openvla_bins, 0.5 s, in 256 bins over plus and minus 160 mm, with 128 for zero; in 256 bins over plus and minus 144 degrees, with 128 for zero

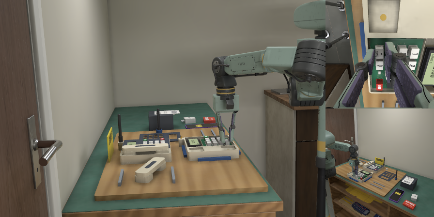R 224 97 1448, 5 98 18, -100 6 -2, 18. Base. Camera 436, -5 -98 -18

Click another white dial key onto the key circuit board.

128 126 128 128 128 128 0 128 128 128
